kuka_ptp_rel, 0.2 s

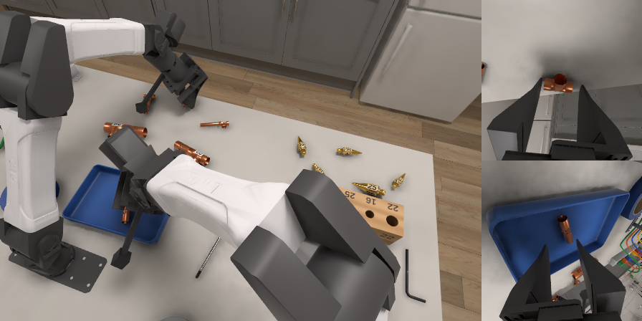R joints 69 28 95 21 87 53, 199 187 45, 16 57 -81, -33 80 50, 42. L joints 5 39 79 37 77 -28, 556 240 14, 39 -26 -88, 59 81 2, 56. Camera 58 -100 579, 52 17 -84, 33 -95 0

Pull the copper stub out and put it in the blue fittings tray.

R: PTP_REL {A1 -0.16, A2 -6.10, A3 2.72, A4 2.42, A5 0.00, A6 -0.17}
R: GRIP(53.0)
L: PTP_REL {A1 0.00, A2 -1.93, A3 -0.81, A4 2.39, A5 -0.03, A6 0.00}
L: GRIP(58.6)
